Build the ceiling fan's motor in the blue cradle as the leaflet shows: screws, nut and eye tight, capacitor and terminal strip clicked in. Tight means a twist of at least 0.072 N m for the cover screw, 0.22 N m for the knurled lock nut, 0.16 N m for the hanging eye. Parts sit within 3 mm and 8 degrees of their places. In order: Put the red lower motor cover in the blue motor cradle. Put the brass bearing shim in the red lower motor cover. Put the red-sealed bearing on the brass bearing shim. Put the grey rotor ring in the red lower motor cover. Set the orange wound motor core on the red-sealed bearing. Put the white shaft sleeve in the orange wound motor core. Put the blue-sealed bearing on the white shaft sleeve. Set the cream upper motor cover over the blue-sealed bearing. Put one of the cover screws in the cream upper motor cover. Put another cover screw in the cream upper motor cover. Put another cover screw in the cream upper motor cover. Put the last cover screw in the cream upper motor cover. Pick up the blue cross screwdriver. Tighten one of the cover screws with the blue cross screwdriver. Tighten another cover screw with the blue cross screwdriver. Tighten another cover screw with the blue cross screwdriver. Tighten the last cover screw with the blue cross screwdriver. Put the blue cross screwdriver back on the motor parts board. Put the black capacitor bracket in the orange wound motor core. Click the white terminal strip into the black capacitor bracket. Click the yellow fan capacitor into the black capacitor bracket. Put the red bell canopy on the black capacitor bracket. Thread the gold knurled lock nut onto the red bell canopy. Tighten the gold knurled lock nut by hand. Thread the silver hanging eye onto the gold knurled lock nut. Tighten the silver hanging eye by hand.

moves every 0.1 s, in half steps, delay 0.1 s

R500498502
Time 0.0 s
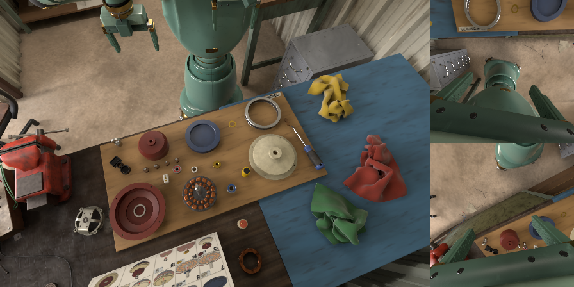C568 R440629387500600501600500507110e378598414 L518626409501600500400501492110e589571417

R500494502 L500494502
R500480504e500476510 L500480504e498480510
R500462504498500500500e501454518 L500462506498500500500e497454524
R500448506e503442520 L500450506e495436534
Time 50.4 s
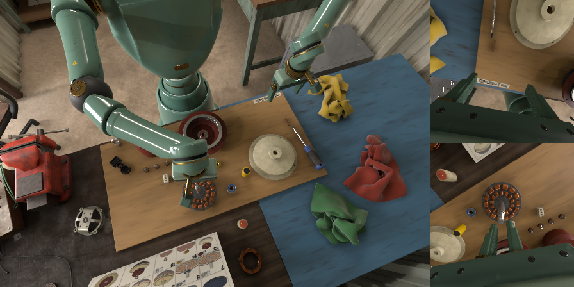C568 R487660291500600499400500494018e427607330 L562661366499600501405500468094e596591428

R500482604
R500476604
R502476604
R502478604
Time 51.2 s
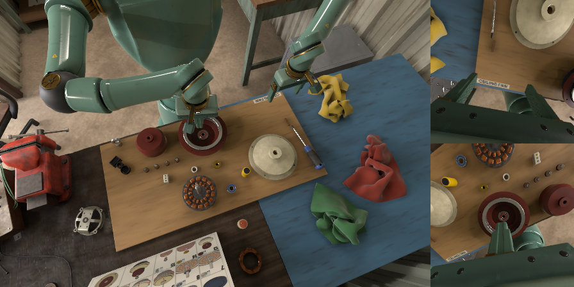C568 R489652333500600499400500494000e417599327 L562661366499600502405500468094e596591428

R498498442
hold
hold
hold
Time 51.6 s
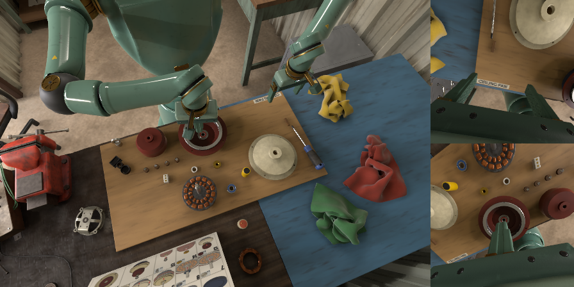C568 R489653328500600499400500494000e417600327 L562661366500600502405500468094e596591428

R499496480500500500514
R498496452
R497494424
R497492406500500500509
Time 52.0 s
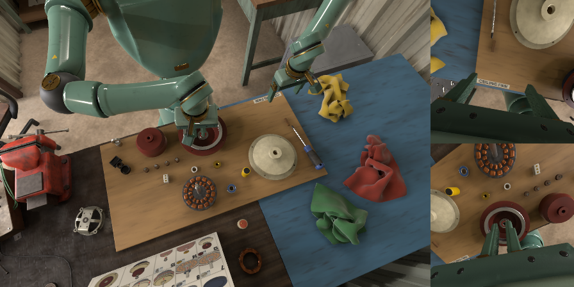C568 R488652321500600499400500494014e417600327 L562661366500600502405500468094e596591428

R496490394
R496490388500500500508
R496490388
R496492396498500500503
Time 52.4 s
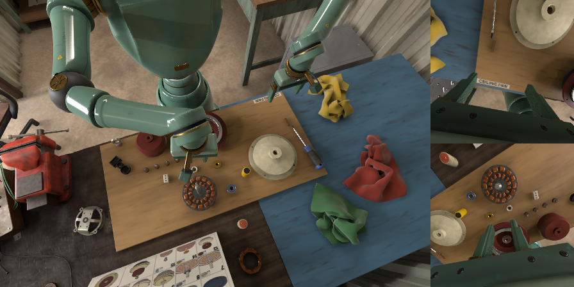C568 R487651299499600501400499494031e421601327 L563661366500600502405500468094e596591428

R495506424
R496520454
R499518480
hold
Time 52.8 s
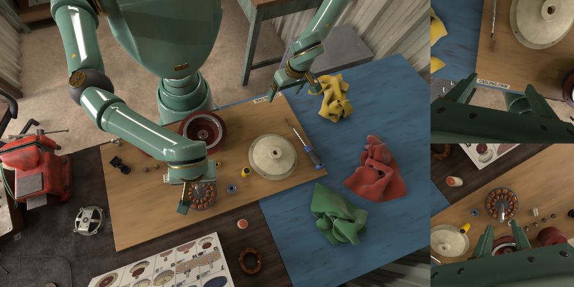C568 R486653285499600501400499494034e430601330 L563661366500600502405500468094e596591428

hold
hold
R500516500
R500534498
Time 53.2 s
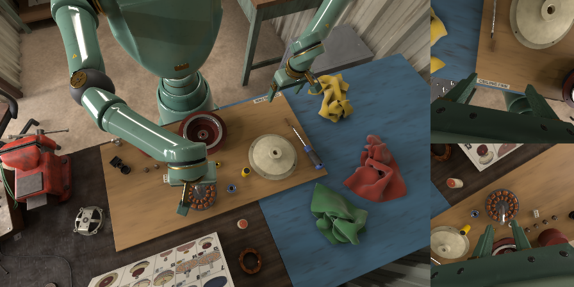C568 R486654284499600500400499494034e431601330 L563661366499600502405500468094e596591428

R500548498
R500552498500500498500
R500554500
R500552498
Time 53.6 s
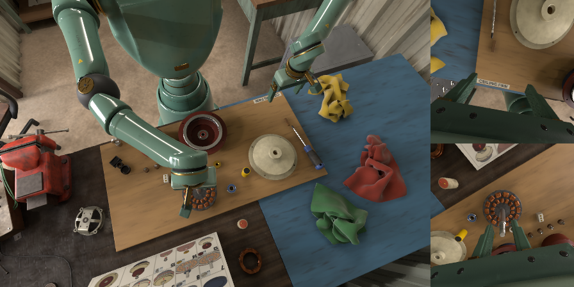C568 R486664284500600500400500494034e432606331 L563661366499600502405500468094e596591428

R500544498500500500500
R502534500
R500520502
R498506500
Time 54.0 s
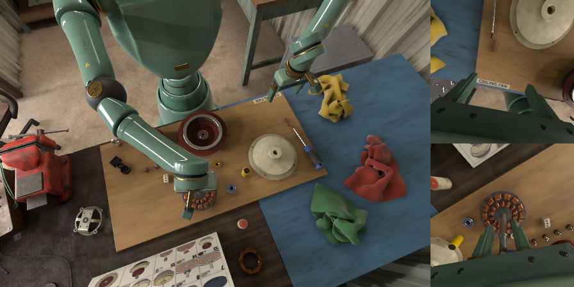C568 R486673284499600500400499494034e434611332 L563661366499600502405500468094e596591428

hold
R500498500
hold
R500498502500502500466
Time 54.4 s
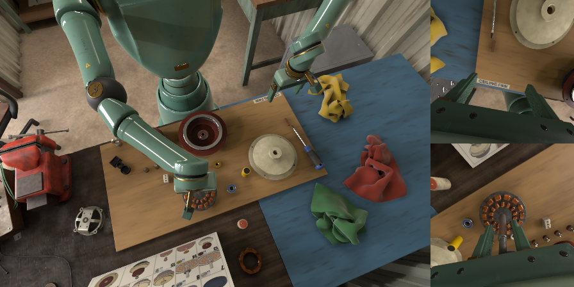C568 R486674284499600500400499494034e434611333 L563661366499600502405500468094e596591428

hold
R500498500500500500500
hold
R500496500
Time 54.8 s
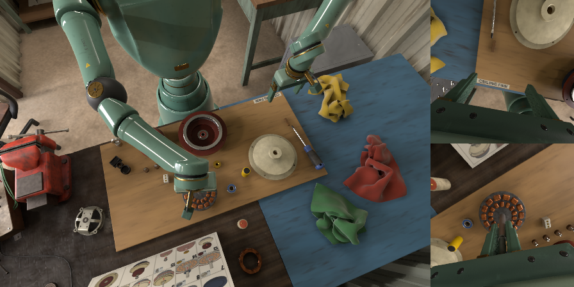C568 R486674284499600500400499495014e434611333 L562661366500600502405500468094e596591428

R500480500
R500462500
R500446500
R502444502
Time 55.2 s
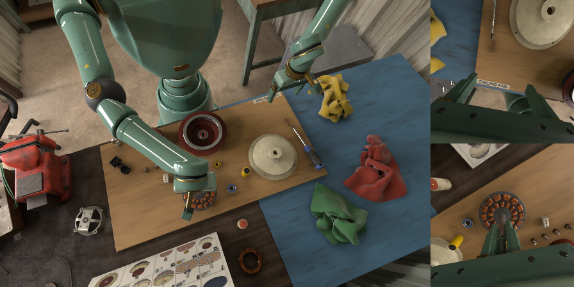C568 R486671284499600501400499495014e433611332 L563662366499600502405500468094e596591428

R502450502
hold
hold
hold
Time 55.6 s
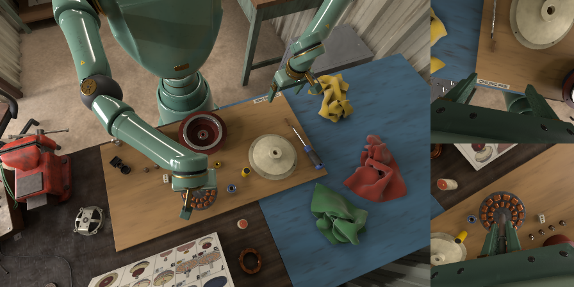C568 R486665283499600500400499495014e433607331 L563661366499600502405500468094e596591428

hold
hold
R500486506
hold
hold
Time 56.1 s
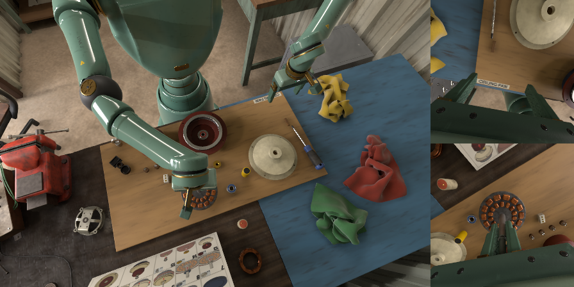C568 R486665284499600500400499495014e432607331 L563661366499600502405500468094e596591428

hold
R499478518
R499468534e468492487
R500460550e459488485
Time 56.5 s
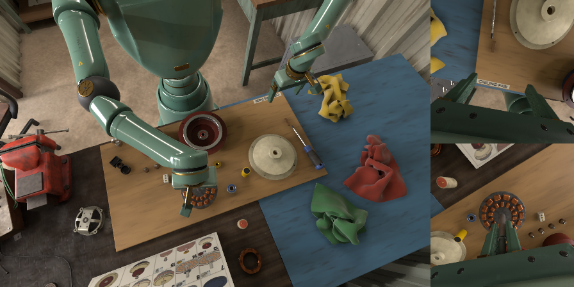C568 R486664286499600500400499495014e431608331 L563662366499600502405500468094e596591428

R502456558e460484487
R502458562e464482489
R502460564e468482491
R500468572e472484493
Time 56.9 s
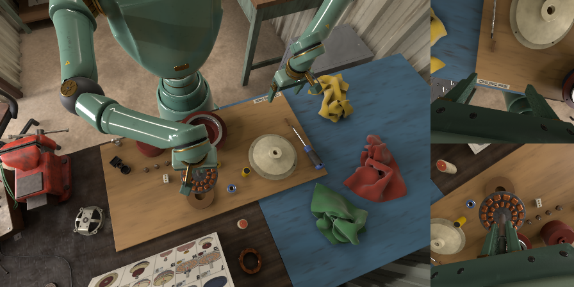C568 R487657297499600500400499495014e423605328 L563662366499600502405500468094e596591428

R501474580e474486495
R503482586e480488495
R503486588e486488496
R503488588e490490498
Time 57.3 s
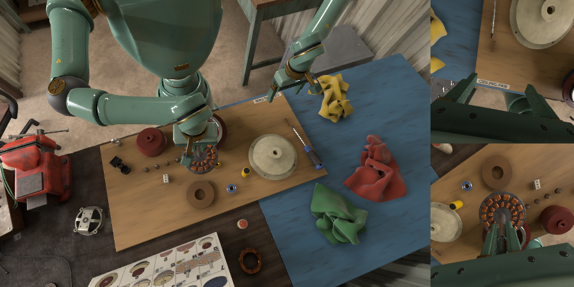C568 R488654313500600500400500495014e418603327 L563662366499600502405500468094e596591428

R501488590e496486498
R501490592e502486498
R501490584e506486500
R502500570e508496502
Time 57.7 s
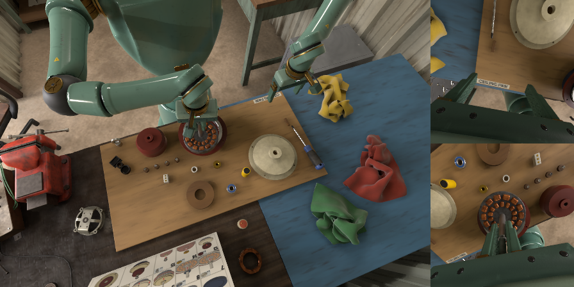C568 R489654331500600500400500495014e417602327 L563662366499600502405500468094e596591428

R502512554e508506502
R501522530e506514502
R498522512e502514502
R500510504e500508502
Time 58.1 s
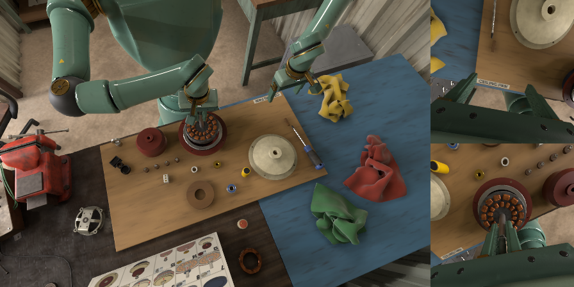C568 R489659340501600500400501495014e418604327 L563661366499600502405500468094e596591428

Re500498500
hold
R498488502
hold
hold
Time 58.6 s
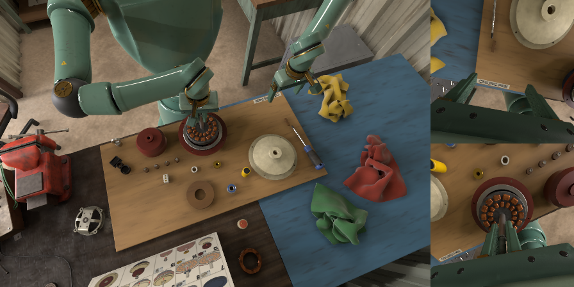C568 R489661341500600500400500495014e418606327 L563662366499600502405500468094e596591428

hold
R498490500
hold
hold
hold
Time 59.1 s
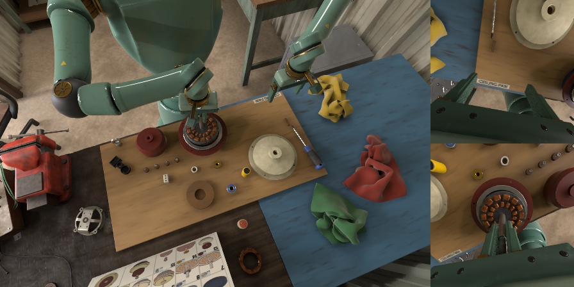C568 R489661340500600500400500495014e418606327 L563661366499600502405500468094e596591428

hold
R500490502
R502494502502500500500
R502496502
R500498502
R500498502
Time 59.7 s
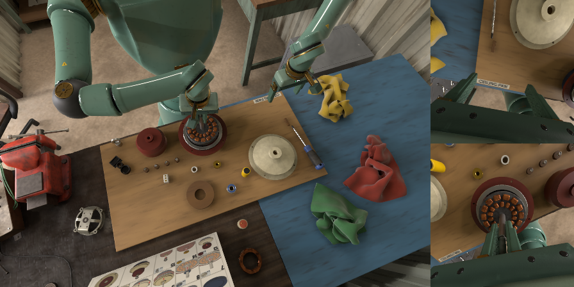C568 R489662340500600501400500495014e418607327 L563661366499600502405500468094e596591428

R498500502
R498500502
R498500502
R500500502500500502500
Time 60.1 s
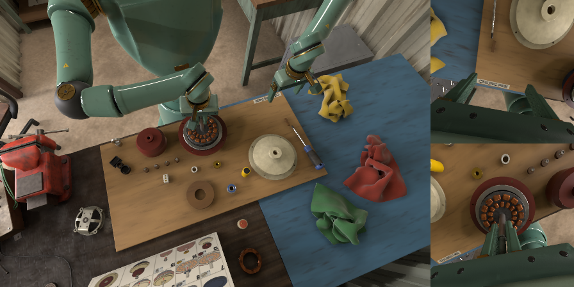C568 R489664340500600501400500495014e418608328 L563661366499600502405500468094e596591428

R500500502
R500498502
R498498504
R498500502
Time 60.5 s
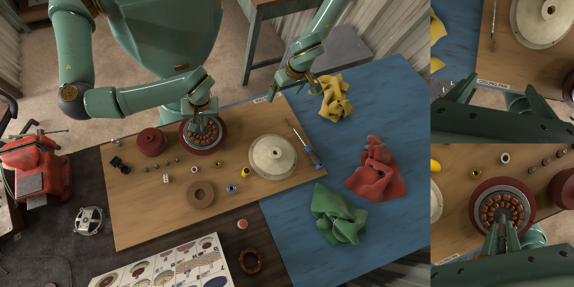C568 R490667340499600501400499495014e419610328 L563662366499600502405500468094e596591428

R498500502
hold
hold
R500488502
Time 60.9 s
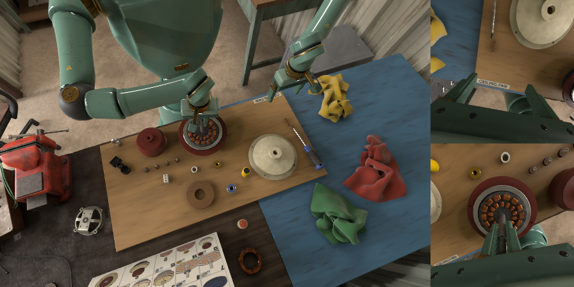C568 R489668340500600501400500495014e419611328 L563661366499600502405500468094e596591428

hold
hold
hold
R498498502500500500518
